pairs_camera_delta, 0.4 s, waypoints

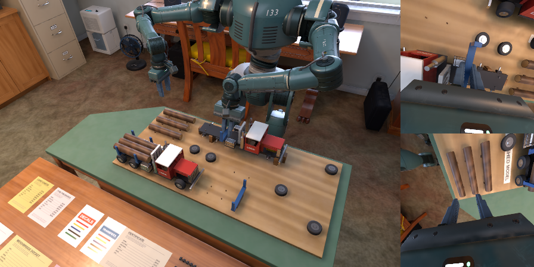R -155 -187 1155, 6 72 70, -48 63 -60, 40. L 106 -4 1051, -5 83 55, -87 -30 39, 13. Base. Camera 845, -6 -72 -69

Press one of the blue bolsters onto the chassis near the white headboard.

R: position x=+0 y=+0 z=+0 | L: position x=+7 y=-16 z=+48 rotation rx=-0.1 ry=-0.3 rz=-0.5 grip=-13
